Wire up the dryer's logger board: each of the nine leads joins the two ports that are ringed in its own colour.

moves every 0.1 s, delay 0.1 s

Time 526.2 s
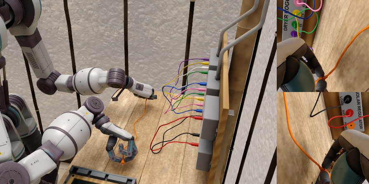C531 R488702452506575434600493501000t524544633i527572635m509556578e404659387 L517701574524574563404507529000t524457633i527430635m509444578e380690596

Rt501505498i501495498e473524515
Rt500506497i501494497e473524518
Rt500508497i501492496e472524519
Rt501509496e472523521
Rt501508497e472523523
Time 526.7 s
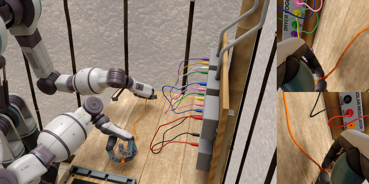C531 R488702452506575434600493501000t524544633i527572635m509556578e390671396 L517701574524574563404507529000t524457633i527430635m509444578e380690596

Rt502509496i502491495e472522525
Rt501508497i501492496e472522528
Rt501509496e472521530
Rt501508496e472520532
R499500500t501509495i502491495e477516528
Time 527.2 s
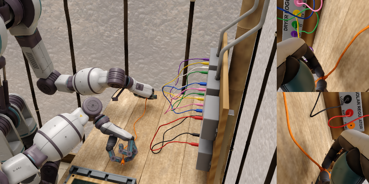C531 R488703452506575434600493502000t524544633i527572635m509556578e376682411 L517701574524574563404507529000t524457633i527430635m509444578e380690596

Rt501508496i502492496e487509516
Rt501506497i501494497
Rt501505498i501495497
hold
hold
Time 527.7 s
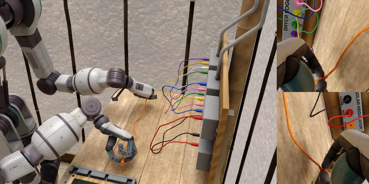C531 R488702452507574433600493502000t524544633i527572635m509556578e373684415 L517701574524574563404507529000t524457633i527430635m509444578e380690596

R500491501500498500500 L498491499500501501500
R500480501501495500500 L496479497499503501500e505496508
R501466501504490500500 L495462493499507502500i501506497e512494513
R501461501506485500500 L494453488498511504500t500496499i501505497e519493515
R503464500507482500500i500494497 L494450480498514507500t500494498i501506496m500500501e526493512
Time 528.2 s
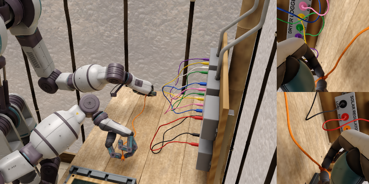C531 R488693453513576437599492511000t524544633i528572635m509556578e374681408 L515690572527575561406506535000t524457633i527430635m509444578e383688600

R505470499507481500500t501507497i501493497 L495450475497516508500t501493498i502508496e533491510
R507476498507480500500t501508496i502492496 L497454471497518508500t501492497i502509495
R507483499507480501500t501510495i502491495 L498461470497519508500t501491496i502510494
R509486498507480500500t501511494i502490494 L499465469497519508500t502490495i502511493
R511487497507480500500t501512494i501489493 L499467469496519509500t502489495
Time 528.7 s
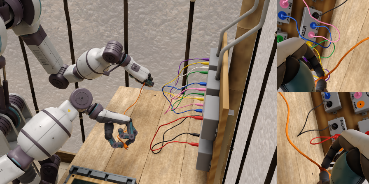C531 R492681454531582453590490542000t524544633i528572635m509556578e374669389 L513668558534580549421497561000t524457633i528430635m509444579e400683603

R512491496508480500500 L501470469495519509500
R515493495508480500500 L504472469495519508500
R519495493508480501500 L506475468495519508500
R523497492508480501500 L508476468494519508500
R529500490508480500500 L510478468493518508500e535488481
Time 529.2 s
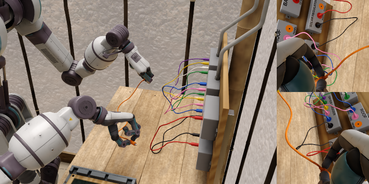C531 R499677453543587475571484568000t524544633i527572635m509556578e377650370 L514655542537587532446493584000t524456633i528430635m509444579e419677599

R534504488508480500500 L512481469493518507500e532488479
R539507486507481500500 L512484470493517507500
R542508484507483500500 L513486473493516506500
R544511485507484501500e534479495 L514489474492516506500e526485492
R547512486506485501500e536494506 L516490474492516506500e528481501
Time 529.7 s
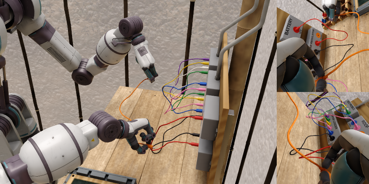C531 R517679448547588499547476585000t524544633i527572635m509556578e390633361 L519646526533594511473498596000t524456633i528430635m509444579e434670591

R549512491506486500500 L519490472492516506500e529479497
R550511497505489499500 L522491468492517506500e531475496
R547510501503493500500 L526491465492518506500e534471495
R541508504501497500500 L532492463492518506500e539464497
R533505504500499500500 L536494462492516506500e540460494
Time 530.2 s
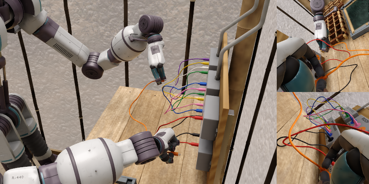C531 R541685446545588515530469590000t524544633i527572635m509556578e409640373 L529642510523597491503508600000t524456633i528430635m509444579e451656589

R522502503 L539496463494513505500e539458491
R512500500 L536498468495510503500e533460492
Rt502509496i502491495 L528500477497507501500e524469494
R500500499t501505498i501495497 L517501487498503500500e513483495
hold
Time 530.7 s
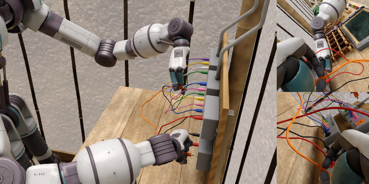C531 R549686446546588515530469590000t524544633i527572635m509556578e414641377 L545640494513597481521516596000t524456633i528430635m509444579e466639585

hold
Lt502493498i501509495m500500499
Lt501497499i500505497
R500500500
Lt501496499
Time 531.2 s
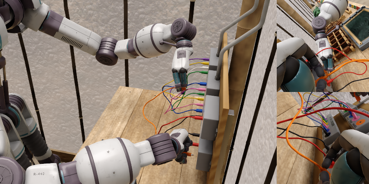C531 R549686447546588515530469590000t524544633i527572635m509556578e414641377 L546641493514597480521517596000t525457633i527430635m509444578e465639585

L501500500
L501500500
hold
L500500499
hold
